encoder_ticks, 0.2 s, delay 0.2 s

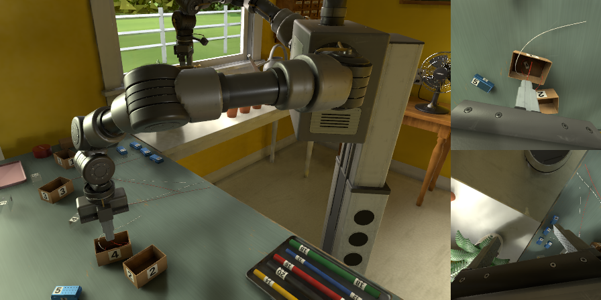R joints 127 41 -128 96 -76 26 139, 535 -374 341, 0 0 -100, 0 100 0, 110. L joints 93 30 -125 72 -58 12 -103, 602 338 89, 0 0 -100, -85 -53 0, 0. Torso joints 783. Base. Camera 250 924 654, 8 -89 -46, -100 -9 1
3498,2510,592,3141,1188,2346,3635,110,3104,2386,622,2869,1388,2189,877,0,783,0,0,2048

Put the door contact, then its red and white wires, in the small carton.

3499,2510,592,3142,1188,2346,3635,110,3096,2359,593,2832,1420,2208,478,0,783,0,0,2048
